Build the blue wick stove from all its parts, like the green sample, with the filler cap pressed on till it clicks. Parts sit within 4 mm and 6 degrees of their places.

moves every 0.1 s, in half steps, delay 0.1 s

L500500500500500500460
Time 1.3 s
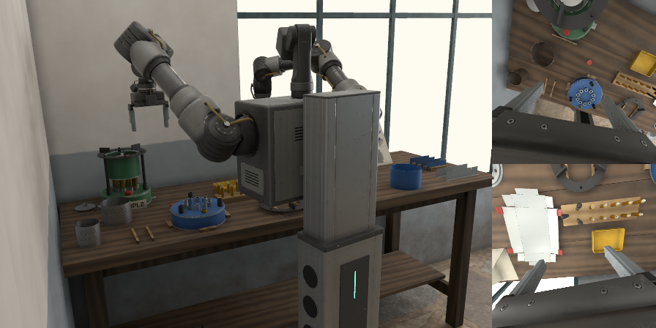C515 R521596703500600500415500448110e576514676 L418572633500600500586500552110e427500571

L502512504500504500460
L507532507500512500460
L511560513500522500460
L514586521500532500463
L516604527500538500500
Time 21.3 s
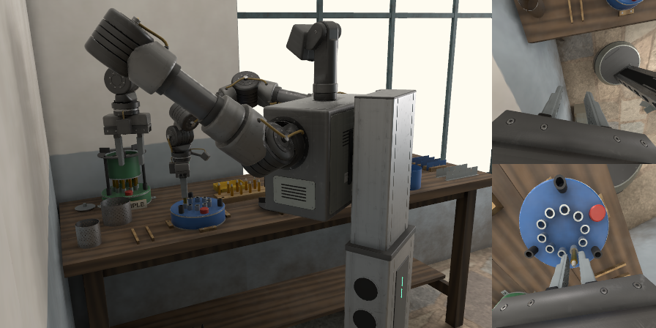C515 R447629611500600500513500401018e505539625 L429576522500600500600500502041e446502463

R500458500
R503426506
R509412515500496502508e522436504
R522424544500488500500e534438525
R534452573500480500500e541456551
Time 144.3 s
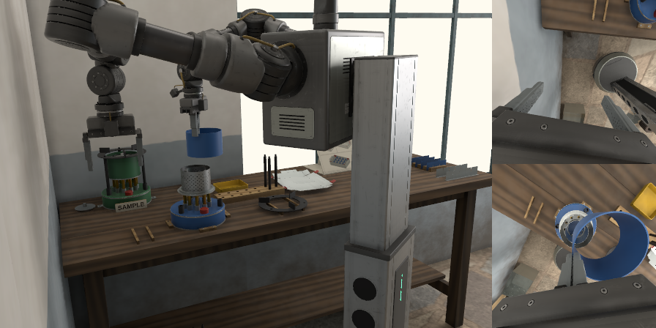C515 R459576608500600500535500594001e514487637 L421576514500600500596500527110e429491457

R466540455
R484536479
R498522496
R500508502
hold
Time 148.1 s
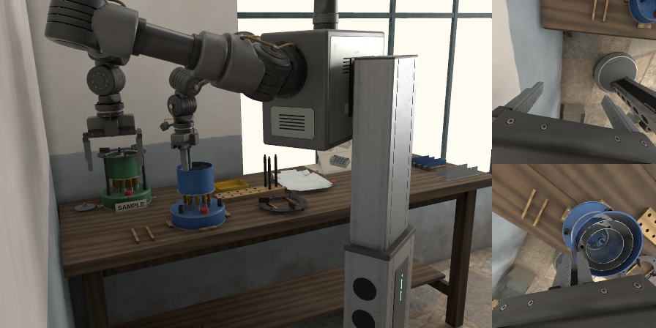C515 R453601601500600501532499595013e503505625 L421576514500600500596500527110e429491457

R580462563503524506500
R588476571503528506500
R593482572505530508500
R592484570505528508500e572476586
R592482568505528506500
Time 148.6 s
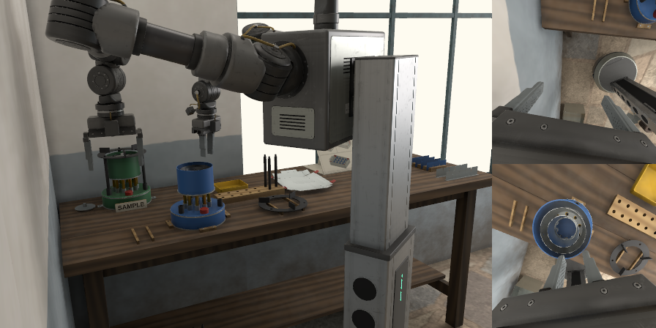C515 R471592615495600505551499586032e517498648 L421576515500600500596500527110e429491457

R592484570505528506500
R593484572505528506500
R593484572506528505500
R593482572506530505500
R592484570506528505500e587480549
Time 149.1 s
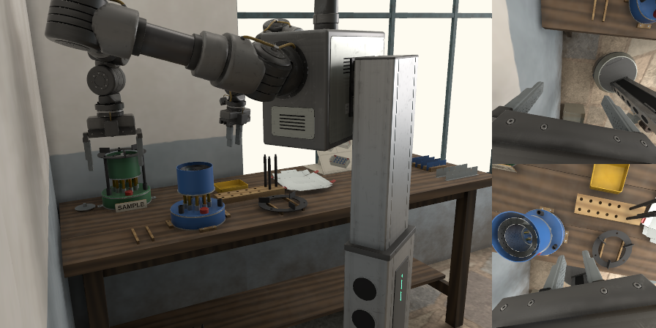C515 R496588634490599511572499570032e541492669 L421576514500600500596500527110e429491457

R592484570506528503500
R590484571508528503500
R588484569508528503500e589472530
R582488563506524503500e584470521
R558500545504518502500e558486515
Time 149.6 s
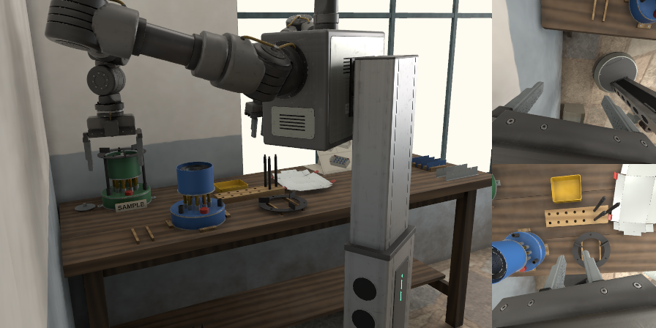C515 R516584650489598519585499552032e559489677 L421576514500600500596500527110e429491457

R534514525502510500500
R513516509502504500500
hold
hold
hold
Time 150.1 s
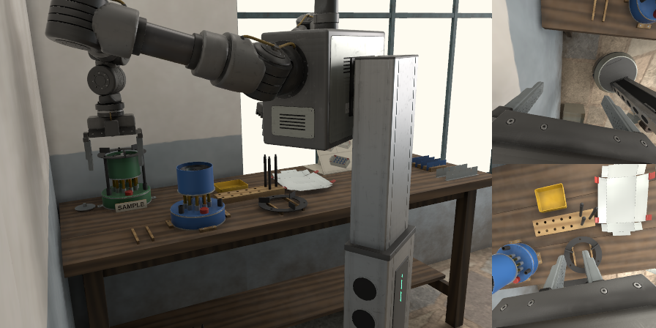C515 R525586657489597522589500545032e567488680 L421576514500600500596500527110e429491457

hold
B500500502
B501500507
B503500516
B505500525
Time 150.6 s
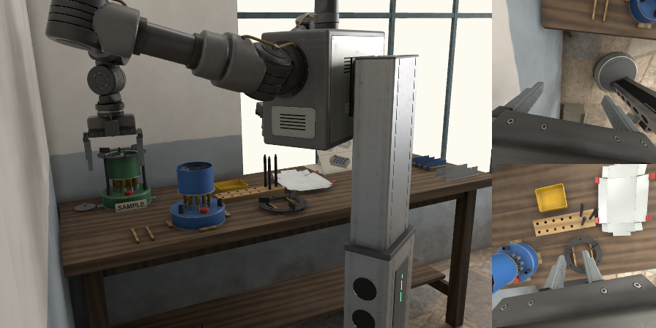C515 R523586656489597522589500546032e564488680 L421576513500600500596500528110e430491454

R496500498 B507500533
L498502496 B508500540
B509500548
B510501555
R500498498 L502498498 B512501562
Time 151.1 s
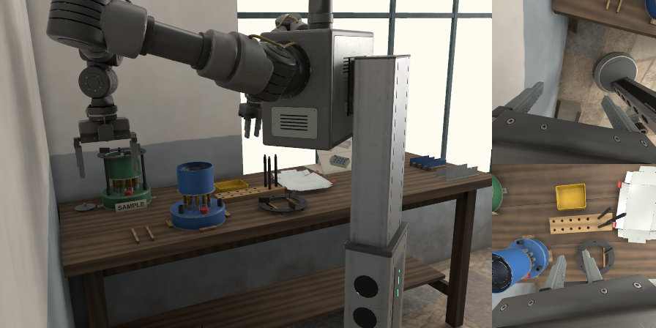C515 R502586651486597520582499558032e537488680 L421576495500600500591500541110e440491436

B513501567
L500500498 B514501571
B514501577
B515501580
L502500498 B516501583
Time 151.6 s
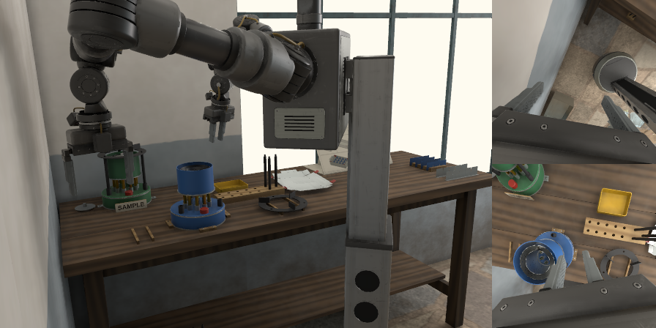C515 R471586636482597517566499575032e502488673 L428576466500600500579500561110e457491415

B516501584
R500500498 B516501586
B516502586
B517502585
B516502584
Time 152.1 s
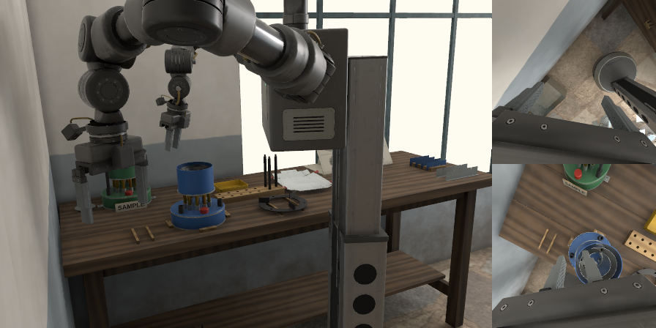C515 R436586606478597510540499591032e454488650 L447576430500600500557500582110e491491391

B516501582
B515501578
B515501576
B514501573
B512501566
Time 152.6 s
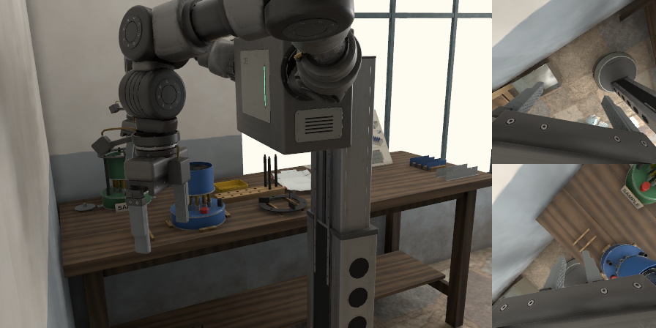C515 R412586568476597504512499599032e417488616 L474576403500600500530500595110e527491378

L500500500 B511501559
B510501554
R500500504 B509501546
L498498502 B507501539
B506501532
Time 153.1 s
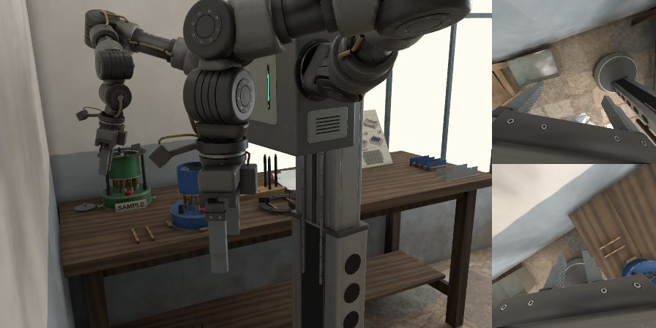C515 R403586537476597498491499600032e397488586 L498576389500600500510500600110e555491376

B505501523
L500500502 B503501515
R500498504 L498500502
hold
hold
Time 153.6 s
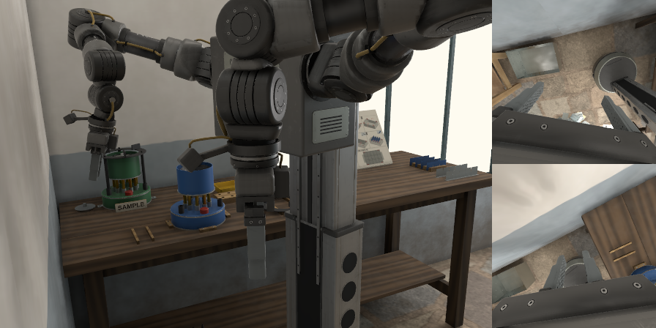C515 R401586526476597497483499599032e392488574 L507576386500600500502500600110e565491377

hold
hold
hold
R491508517500506502500 B500500500
R480516542500514504500
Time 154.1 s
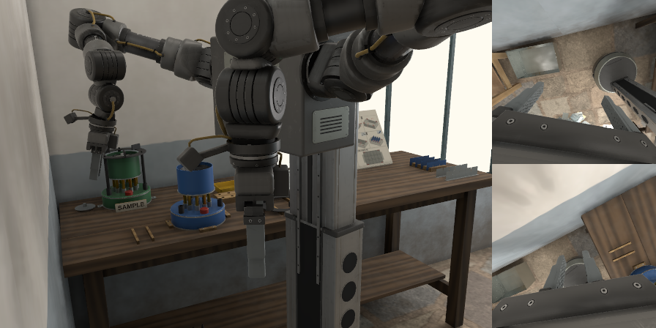C515 R401585527476597496483499599032e392489575 L507576386500600500502500600110e565491377

R466528571499522506500
R456536590499528508500
R451542603499532510500e503540584
R449542605501534512500
R449540603501536512500
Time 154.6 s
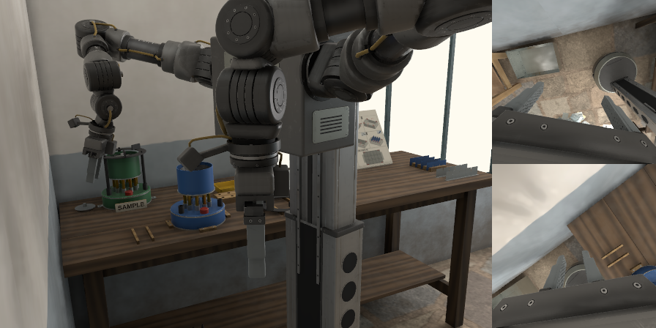C515 R391594546469595502505500600032e392497594 L507576386500600500502500600110e565491377

R451540603503534512500
R451542605503534512500
R451542607503534510500
R451540607503534510500
R449540605505534512500
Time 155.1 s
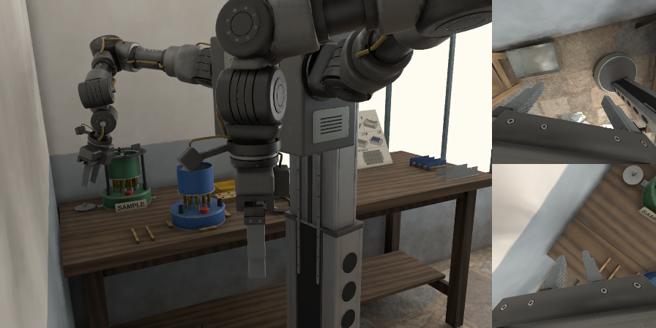C515 R380603570464592512532500595032e396507611 L507576386500600500502500600110e565491377

R451540605505534512500
R451540603505534510500e529544556
R451542607507534509500e528546550
R451542607507534509500e523538538
R453540606507534509500e521532528
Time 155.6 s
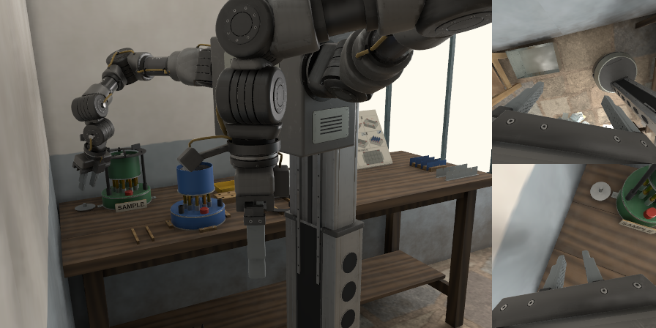C515 R368613596462588527558499582032e403517626 L507576386500600500502500600110e565491377

R453540604507534509500e514528517
R453540604509534509500
R451540603509534507500
R452540600509534507500
R453542602509534507500
